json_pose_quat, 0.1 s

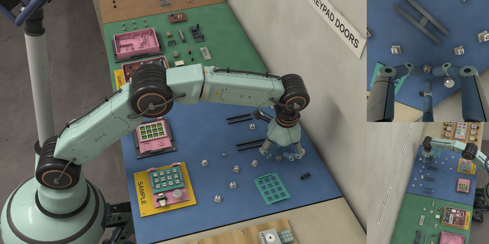R 617 -93 24, 1 1 -100, 99 12 1, 22, tips 0 -19 133, 16 9 133, -16 10 132. Base. Camera 239 -706 936, 10 66 -74, 97 -22 -6
{"arm": {"position": [0.617, -0.093, 0.024], "rotation": [0.001, 0.664, 0.748, 0.005], "gripper": 0.022, "thumb": [0.000, -0.019, 0.133], "index": [0.016, 0.009, 0.133], "middle": [-0.016, 0.010, 0.132]}, "base": [0.000, 0.000, 0.000]}

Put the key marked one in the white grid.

{"arm": {"position": [0.617, -0.094, 0.015], "rotation": [0.001, 0.667, 0.745, 0.005], "index": [0.017, 0.009, 0.132], "middle": [-0.017, 0.010, 0.132]}}
